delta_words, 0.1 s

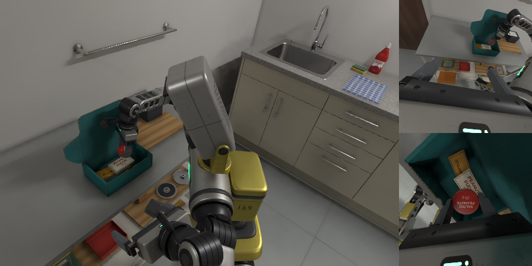R -213 800 822, -12 99 -7, -52 0 85, 57. L -65 559 350, -60 53 60, 71 1 70, 110. Base. Camera 1676, 8 63 77, 99 -13 0

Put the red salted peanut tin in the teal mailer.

R left 3 down 8 away 2 close 10 B500500500
